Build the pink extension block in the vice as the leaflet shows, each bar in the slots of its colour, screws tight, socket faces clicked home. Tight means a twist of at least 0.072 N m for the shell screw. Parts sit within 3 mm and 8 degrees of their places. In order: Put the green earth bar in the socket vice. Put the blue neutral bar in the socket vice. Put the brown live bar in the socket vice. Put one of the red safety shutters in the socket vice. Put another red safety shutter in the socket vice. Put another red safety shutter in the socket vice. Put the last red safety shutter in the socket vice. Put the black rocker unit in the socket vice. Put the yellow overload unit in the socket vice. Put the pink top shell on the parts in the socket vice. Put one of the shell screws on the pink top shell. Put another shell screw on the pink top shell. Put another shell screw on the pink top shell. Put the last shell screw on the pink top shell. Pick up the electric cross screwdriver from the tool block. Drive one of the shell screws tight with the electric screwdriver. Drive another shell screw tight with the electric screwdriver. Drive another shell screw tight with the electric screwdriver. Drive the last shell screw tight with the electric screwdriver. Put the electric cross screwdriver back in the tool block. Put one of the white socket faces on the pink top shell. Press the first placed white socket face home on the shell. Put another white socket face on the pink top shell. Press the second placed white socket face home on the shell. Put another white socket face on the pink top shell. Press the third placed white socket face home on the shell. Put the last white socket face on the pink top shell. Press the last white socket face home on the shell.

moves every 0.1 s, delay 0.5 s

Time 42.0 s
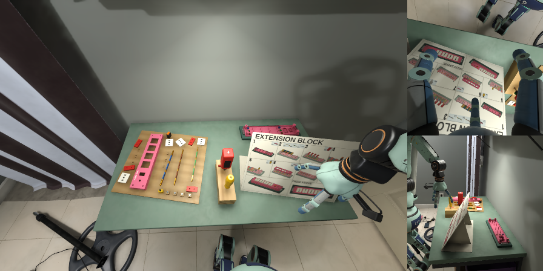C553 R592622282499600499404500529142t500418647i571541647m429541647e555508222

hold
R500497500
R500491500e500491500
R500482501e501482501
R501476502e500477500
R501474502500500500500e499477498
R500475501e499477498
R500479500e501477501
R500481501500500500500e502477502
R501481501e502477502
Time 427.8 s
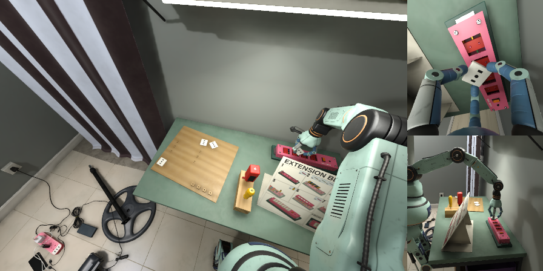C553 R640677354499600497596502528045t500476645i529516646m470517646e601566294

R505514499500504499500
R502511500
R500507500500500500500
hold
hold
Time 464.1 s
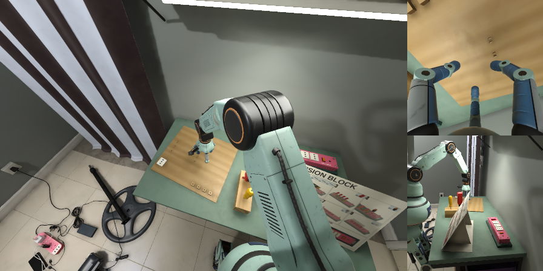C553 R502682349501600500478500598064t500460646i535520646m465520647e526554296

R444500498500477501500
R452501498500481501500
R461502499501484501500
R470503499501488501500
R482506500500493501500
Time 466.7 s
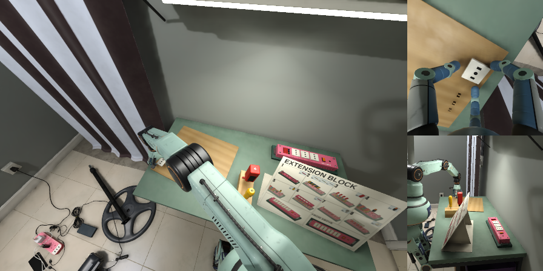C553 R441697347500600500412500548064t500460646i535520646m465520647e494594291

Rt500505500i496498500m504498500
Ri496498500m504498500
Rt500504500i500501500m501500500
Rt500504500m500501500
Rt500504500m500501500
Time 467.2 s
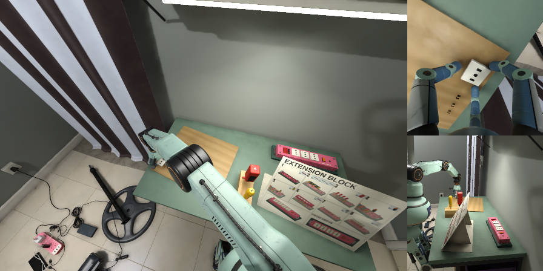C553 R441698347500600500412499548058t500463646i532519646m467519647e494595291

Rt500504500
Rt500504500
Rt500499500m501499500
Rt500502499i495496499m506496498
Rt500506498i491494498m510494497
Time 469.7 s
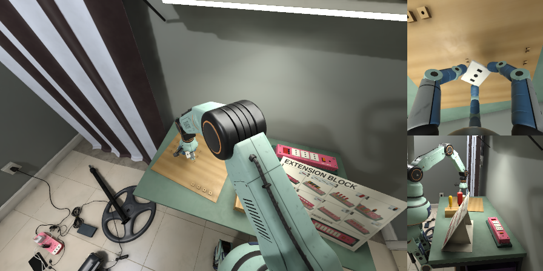C553 R488680351499600500467499594047t500474646i530517646m471516646e520558295

R561498504499527499500
R563498504500528499500
R562498504500528499500
R563498505500528499500
R563499505500528499500
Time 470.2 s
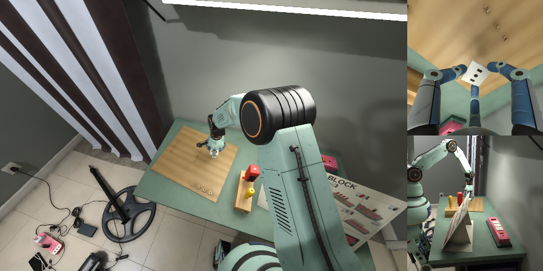C553 R522678353500600500520500598047t500474646i530517646m471516646e538551297

R563499504500528499500
R563499505500528499500
R562500504500528499500
R563500504500528499500i489496497m512496497
R563500505500528499500
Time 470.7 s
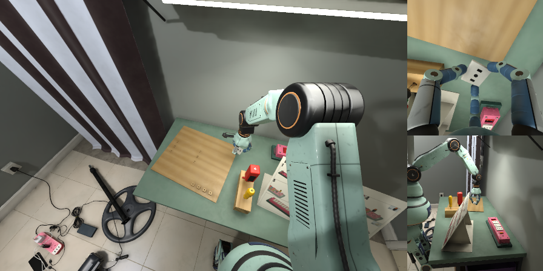C553 R556677356500600499566501575047t500474646i530517646m471516646e557549298

R563500505500528499500
R560500504501527499500
R555500503501525499500
R546500503500521499500
R538501503500517499500
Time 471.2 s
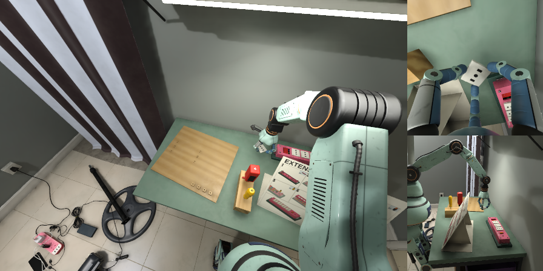C553 R590677358500600498595500531047t500474646i530517646m471516646e575553298

R525508502500511499500
R514514501500506499500
R506515501
R502511501
R500506500
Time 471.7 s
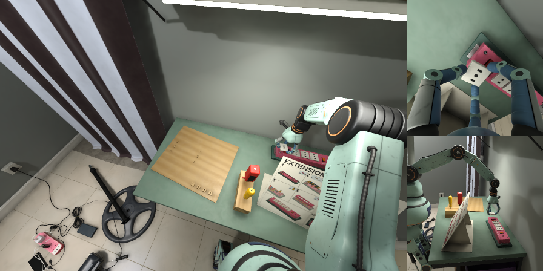C553 R620677360500600498599500483047t500474646i530517646m471517646e591562298

hold
hold
hold
hold
hold
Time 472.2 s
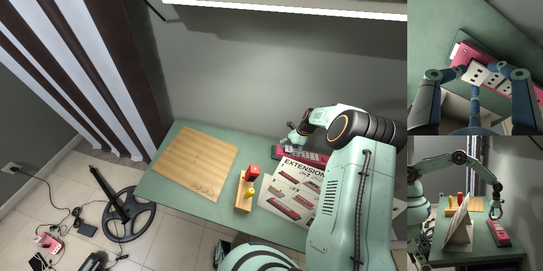C553 R628683361501600498596499472047t500474646i530517646m471517646e595569299

hold
R500502500500501500500
R499505500
R499506500
R500505501
R500503501
R500503500
hold
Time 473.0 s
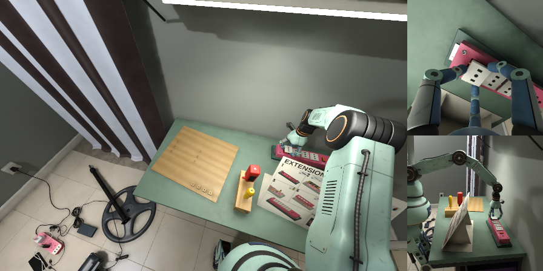C553 R628684361501600498596499472047t500474646i530517646m471517646e595570299

Rt500504498i491497498m510497497
Rt500501499i497499499m503499499
Rt500499500i501501500m499501500
Rt500497500i503502500m498502500
Rt500495500i505503500m496503500
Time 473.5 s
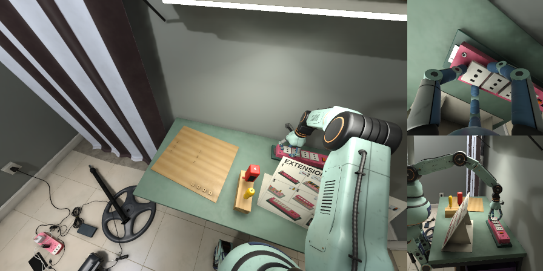C553 R627686361501600498596499472046t500474646i530517646m470517646e595571300

Rt500487501i507505501m494505500
Rt500486501i508505501m494505500
Rt500487501i507504501m496503500
Rt500491500i506503500m501499500
R500498500t500500501i498499500
R500494500t500507500i491495499m507496499
R500491500t500513499i486492498m510494498
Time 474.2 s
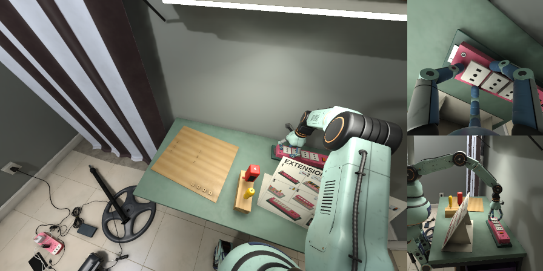C553 R628686361501600498596499472060t500466646i535520646m465520646e595571300

R499491500t500511497i487492497m510494497
R499495500t500497500i501501501m497501501
hold
Ri507504502m493504502
hold
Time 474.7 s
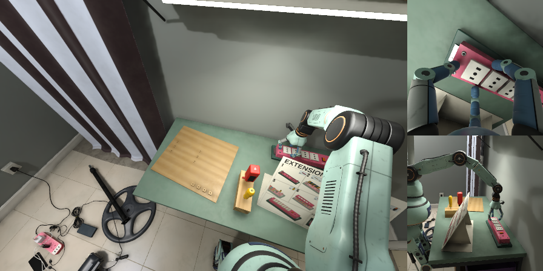C553 R628684361501600498596499472062t500462647i535520646m467519646e595570299

hold
hold
R506500498
R512500496
R518500495
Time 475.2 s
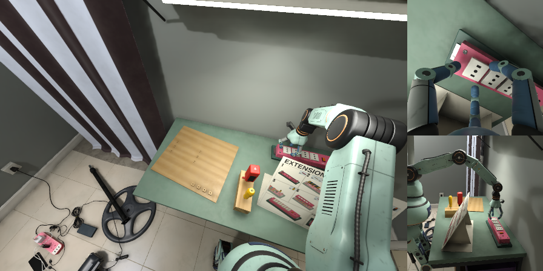C553 R627682361501600498596499472061t500461646i534520647m466519646e595569299

R521500494
R518502495
R511505497
R505508498
R502509499
R501512500
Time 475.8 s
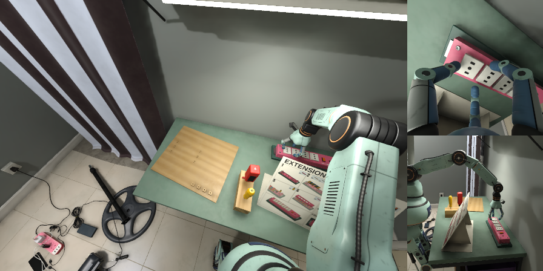C553 R632682359501600498596499472062t500461646i534520647m466519646e597570298

R501514500t500500501
hold
R501511500t500500502
R500505500
R500498500t500500503
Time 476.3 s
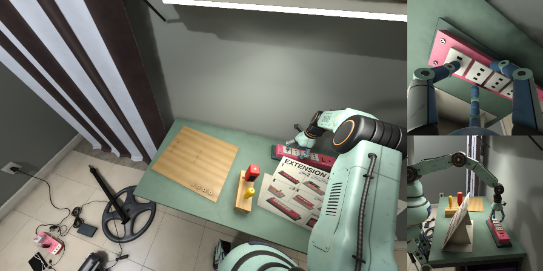C553 R638684358500600499596499472062t500460646i534520647m466519646e601572298

R500494500
R500491500t500501501
R500493500t500501499
Rt500500499
hold
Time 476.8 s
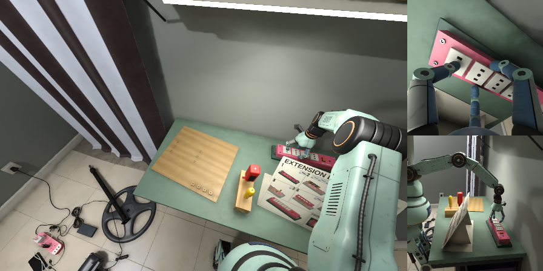C553 R638684358498600499596501472063t500460646i534520647m466519646e601573298

hold
R500493500
R500485500
R499472499
R498462497t500495499i505503500m495503500
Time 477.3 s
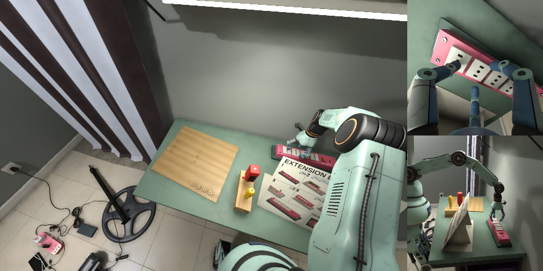C553 R638681358501600498596499472062t500461647i534520647m466519646e600570297

R496453492t500484499i514508500m486508500
R493451486
R487460478
R483474472
R483486472
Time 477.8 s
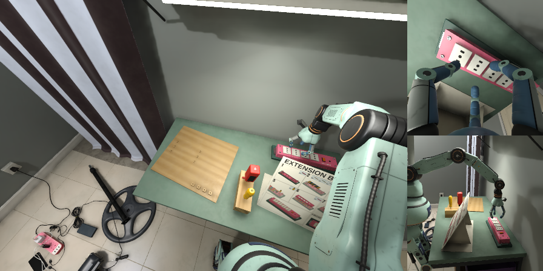C553 R637672358501600498596499472063t500461647i534520647m466519646e599566295

R486494477
R490498484
R494500489
R497500495
hold
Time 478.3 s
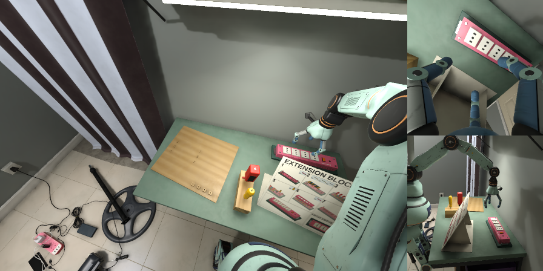C553 R631652347501600499596498472094t500445646i547527647m453527646e593545286

hold
hold
hold
hold
hold
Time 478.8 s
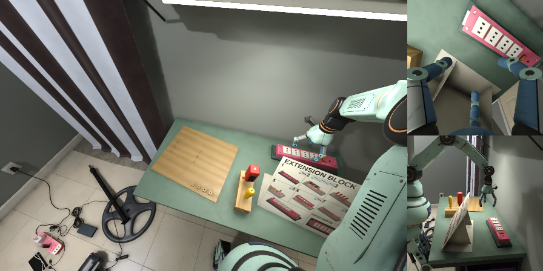C553 R627651341501600498596499472094t500445646i548528647m452527646e590538281

hold
hold
hold
hold
hold
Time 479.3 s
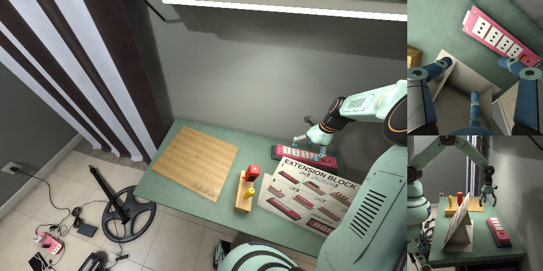C553 R627651341501600498596499472094t500445646i548528647m452527646e590538281

hold
hold
hold
hold
hold
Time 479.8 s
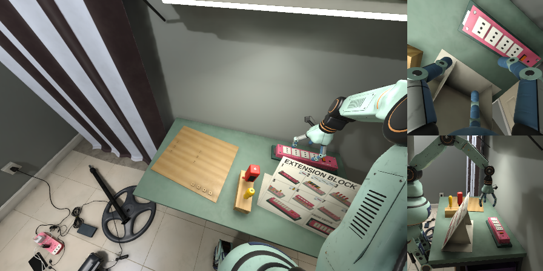C553 R627651341501600498596499472094t500445646i548528647m452527646e590538281

done
